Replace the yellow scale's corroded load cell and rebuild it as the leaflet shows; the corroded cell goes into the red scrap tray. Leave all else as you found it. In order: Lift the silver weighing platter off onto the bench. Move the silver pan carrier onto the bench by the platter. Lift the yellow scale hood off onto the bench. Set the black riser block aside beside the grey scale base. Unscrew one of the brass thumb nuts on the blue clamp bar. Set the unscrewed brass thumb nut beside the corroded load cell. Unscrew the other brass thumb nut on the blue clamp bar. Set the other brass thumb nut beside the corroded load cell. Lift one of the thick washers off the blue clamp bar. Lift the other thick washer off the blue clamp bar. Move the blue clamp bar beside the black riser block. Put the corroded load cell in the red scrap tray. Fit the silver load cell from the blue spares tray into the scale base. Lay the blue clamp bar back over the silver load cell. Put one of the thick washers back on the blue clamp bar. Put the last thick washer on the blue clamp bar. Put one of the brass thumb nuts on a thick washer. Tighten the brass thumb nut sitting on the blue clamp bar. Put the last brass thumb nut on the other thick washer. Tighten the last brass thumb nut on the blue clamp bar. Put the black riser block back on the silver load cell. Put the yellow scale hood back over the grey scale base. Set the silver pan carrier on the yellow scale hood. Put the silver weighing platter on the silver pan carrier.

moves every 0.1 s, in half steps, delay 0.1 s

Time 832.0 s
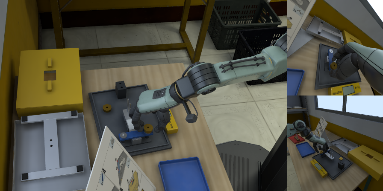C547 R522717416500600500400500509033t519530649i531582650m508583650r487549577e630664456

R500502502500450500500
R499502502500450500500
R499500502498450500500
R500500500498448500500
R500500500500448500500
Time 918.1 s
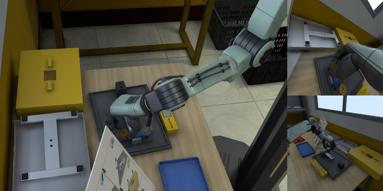C547 R502718411501600500409501542032t519531648i531582650m508581650r487548580e599663458

R502498501500438500500
R500500502498442500500
R498500500498444500500
R498500500499446502500
R500498500499448502500
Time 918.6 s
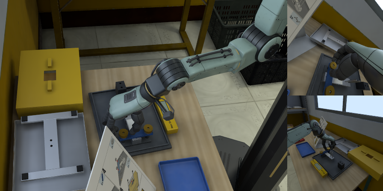C547 R502718411501600500401501485032t519531648i531582650m508581650r487548580e606664464

R500498502498448500500
R499500502498448500500
R498500500498448500500
R500500500500448500500
R500500500500448500500
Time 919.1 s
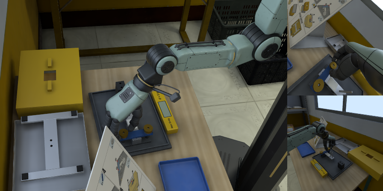C547 R502717412500600500421500439032t519531648i531582650m508581650r487548580e603664465

R498500500500446498500
R498500500500442498500
R498500500500438500500
R498500500500434500500
R500500500500428498500
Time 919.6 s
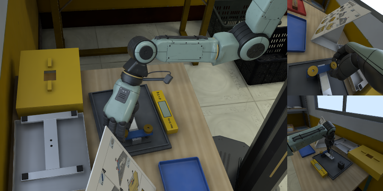C547 R502718412499600500466500406032t519531648i531582650m508581650r487548580e590662462

R498500500501420498500
R498500500501416498500
R498500500501414498500
R500500498501412498500i500498500m500499500
R500498498501410498500t500503501i500495500m500496500
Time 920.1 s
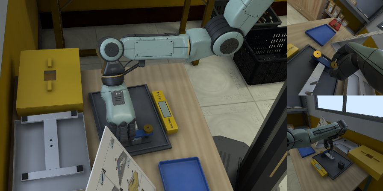C547 R502718412499600500543500410032t519531648i531582650m508581650r487548580e565653456

R500498500502410500500t500504501i500494500m500495500
R500498500502424500500t500505500i500494500m500495500
R500498500501456498500t500506499i500499499m500501499
R500498502501498498500t500504499i499496499m500498499r500500499
R501500504502548500500t501509498i499493498m500496498r500501497
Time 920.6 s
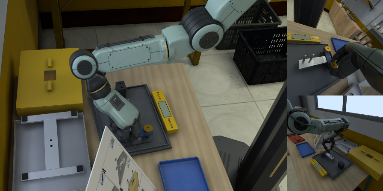C547 R502718411500600499587499451023t519536649i531578651m508578650r487548580e553645449

R501500504502580500500t502515495i499489497m500492497r500500496
R501500504502590500500t503516495i499489497m500492497r500500496
R500500502500592500500t503516495i498488497m500491497r500500497
R502498501500590502500r500500497
R502498501500588502500r500500497
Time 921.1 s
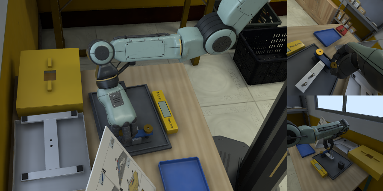C547 R502718411501600500529500404020t518537648i531577650m508576649r487549575e574657459

R500500502500584500500r500501497
R500500502500578500500t504516495r500501497
R500498502500574502500
R500498502500570502500r500501497
R500498500500562502500
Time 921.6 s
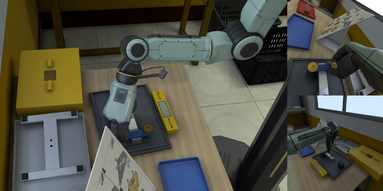C547 R503718411501600500456500410020t518537648i531576650m508576649r487550570e595663463

R500498500500558502500
R499498502500556502500t505514497i498492498m499493498r500502498
R499498502502554501500t506512497i499493498m499495498
R498498500502554501500t506514497m500494498
R500498500500552502500t506512497m500496498
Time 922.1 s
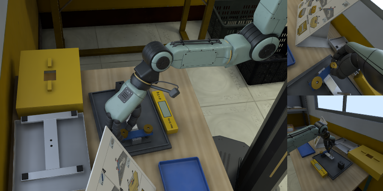C547 R503718412501600500416501446020t518536648i532576651m507575649r487552567e605664465

R500498500500552502500t505513497
R498500500500552500500t505515496i497491497m500495498
R498500500500554500500t505516495m500494498
R499500502502554500500t506517495i497491497
R499500502502554500500
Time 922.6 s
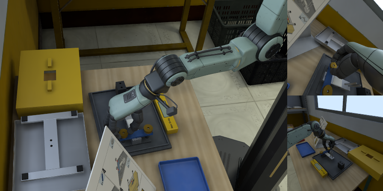C547 R503718411500600499400500494019t518537648i532575650m508574649r487552567e605664464

R499500502502560500500
R499500502502564500500
R499500502501566498500t506515496i498492497m500495498
R499500502500550498500t503506499i499497499m500498499
R498500500500526500500t501500500i500499500m500501500
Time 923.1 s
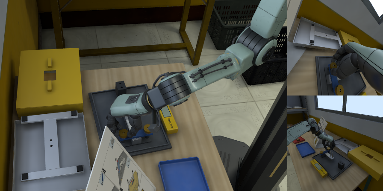C547 R503718411500600499412500548019t516536648i531575650m508573649r487552567e597663456

R498500499501488498500t502500500i500501500
R500500500501452498500t503500500i500502500m500502500
R500500500500436500500m500502500
R500502502500436500500t501499499i500503500m500503500
R500502502500442500500t501497499i500506500m500505500r500499502
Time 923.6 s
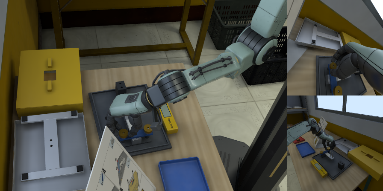C547 R502717411500600500402500520024t518533649i531577650m508576649r487552567e603664462

R500502502498444500500t501496500i500505500m500504501r500498506
R500502502498444500500t502497500m500503501
R500500502500448500500t501499501i499500500m500502501r500499506
R502500501500448500500t500501500r500499506
R500500500498448499500t500501500r500499506
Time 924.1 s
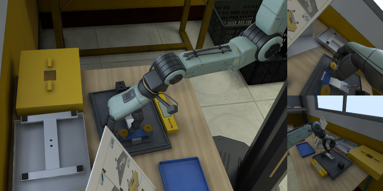C547 R502717412500600501405500468033t519529649i531582650m508581650r487550574e606664465

R500502500498450499500t500501500r500499504
R500502500500448500500r500499502
R500500502500446500500
R499498502500446498500r500500501
R498500500500444498500
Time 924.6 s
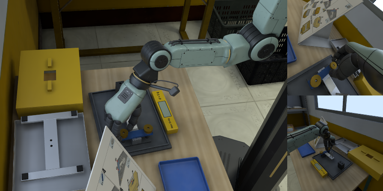C547 R502717412500600500434500425032t519530649i531582650m508582650r487548579e600664464

R498502500500440498500
R498500500500434498500
R500500500500430498500
R500500500500422500500
R498500500500416500500
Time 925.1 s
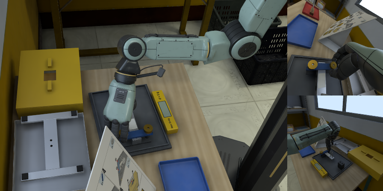C547 R502718412500600500491500400032t519530649i530582650m508582650r487549580e582660461

R498500500501414498500
R500500500501412498500
R500498498501410498500t500503500i500496500m500497500
R500498498501410498500t500505500i500495500m500495500
R500498500501420498500i500495500m500495500
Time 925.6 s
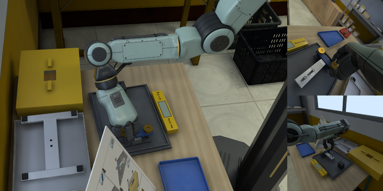C547 R502718411499600499569499427029t519532649i531580650m508580650r487549580e557648452

R500498500504448499500t500504500i500500499m500501500
R500498500504476499500t500504500i500501500m500502500
Rt500504499i500495499m500497499r500500499
Rt501509497i499491498m500492498r500500496
Rt501514495i499489497m500490497
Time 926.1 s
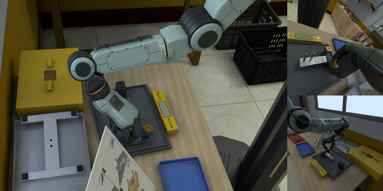C547 R502718411500600499589499454022t519537649i531579650m508578650r487549579e552643448

Rm500492497r500500496
R500500502500512500500t502515495r500500497
R500500502500546500500t502511497i499492498m500495498r500500497
R500498502500576502500t502510498i499494499r500500497
R500498502500588502500t504511498i498493499m499494498r500501497
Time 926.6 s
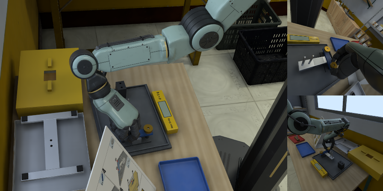C547 R502718411501600500575500434021t517537648i532576650m509578650r487549573e559649453

R499500502500590500500t506513496i498493498m499491497r500501497
R498500500498590500500t505514496i498493498m499490496r500501497
R498500499499588502500r500501497
R496500499500586502500t506514496i498493498
R496500499500580502500t507514496r499501498
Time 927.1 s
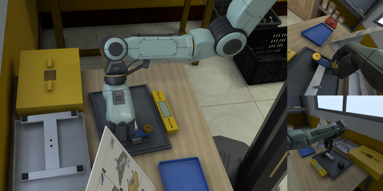C547 R503718412501600500501500400019t516538647i532575650m508578650r487550568e583660461

R494500499499574502500
R494500501501570504500
R494500501501566504500t510514496r500501500
R500500500500560502500
R502500500500556502500i497490497m500497499
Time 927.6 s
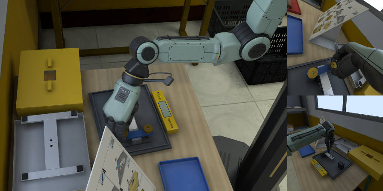C547 R502718412501600499438500421018t516538648i532577650m507572648r486552567e600664464

R501500498500554502500
R503500497502554500500t512515496i497488496m500499500
R505500495502554500500
R503500495502552501500
R501502496500552502500
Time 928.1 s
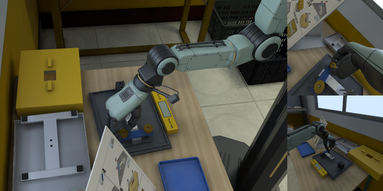C547 R502717412501600500407500463018t517538648i531576650m508573648r486552567e606664465

R501502496500552500500
R501500496502552500500
R499502496502554500500t514515496i497490497
R499502496502560500500
R499500496502564500500
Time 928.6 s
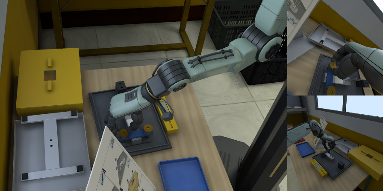C547 R503718412500600499401500512017t513538647i531577650m508572648r486552567e603664462

R498500492502566500500t515514496i498490497m500497499
R495500489502554500500t507506499i499495499m500499500
R495500489502532500500t500499500i500501500m500501500
R496500493501514498500
Rt501500500i500501500m500502500
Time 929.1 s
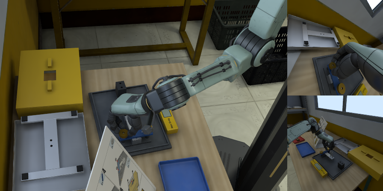C547 R503717412499600499416500555018t512537647i530577650m507571648r486552567e596663455

Rt501500500i500501500m500502500
Rt502499500i500502500m500503500
Rt502497500i500504500m500505500
Rt502497500i500503500m500505501
hold
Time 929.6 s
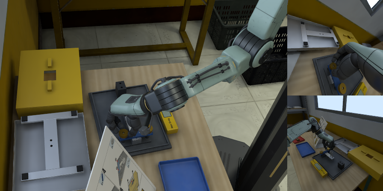C547 R503717411500600499417500556025t513534647i530580650m507576648r486552567e595662454

Rm500501500
Rm500499500
Rt500501500
Rt502499501m500501501r500498504
Rt504499501m501503501r501497507
R500498500t504497501i500501500m501504501r501497508
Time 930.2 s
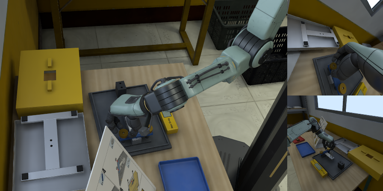C547 R503717411500600500417501555028t514532648i530581650m507578649r486551569e595662454

R500478502t503496500i500504500m501506500r500499507
R500456502t502496500m500505500r500500505
R500454508500496500500
R498460519500492500500r500500502
R495466540500482500500
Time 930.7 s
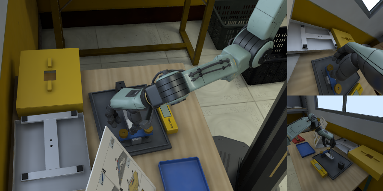C547 R503709413500600500416500554038t519528648i530585650m508585649r487549579e596663456

R494472561500470500500
R493480572500464500500
R494486576500464500500t501499500
R494490576500464502500
R493496574500464502500
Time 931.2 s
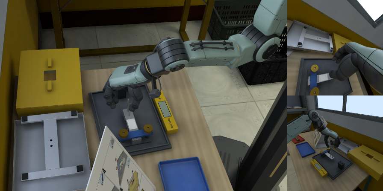C547 R501703430501600499403501526039t519527648i530585650m508585649r487549579e607664466

R493500574500466502500
R493504574500466502500
R493510574500464500500
R493514574500464500500
R494524569502466501500
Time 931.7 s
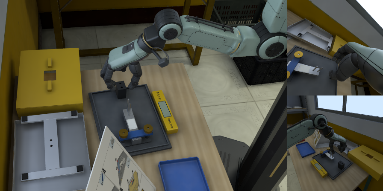C547 R499704451501600499400501491039t520527648i530585650m508585649r487549579e612664467

R494532559502472501500
R495536540502482500500
R499536521502490500500
R501524506
R500510500
